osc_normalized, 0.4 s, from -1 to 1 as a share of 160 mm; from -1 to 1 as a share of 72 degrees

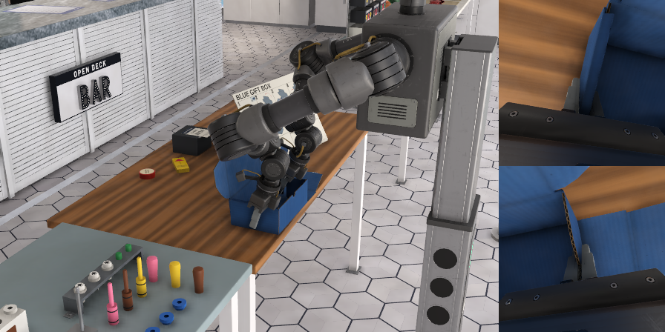R 439 -119 28, 45 0 -90, 0 -100 0, 3. L 428 118 23, 31 -1 -95, -3 -100 0, 9. Base. Camera -247 1702 924, 37 -85 -39, -92 -40 -1

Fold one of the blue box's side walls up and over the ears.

[0.000, 0.000, 0.000, 0.000, 0.000, 0.000, 1.00, 0.001, 0.000, -0.003, 0.002, -0.002, 0.003, 0.79, 0.000, 0.000, 0.000]
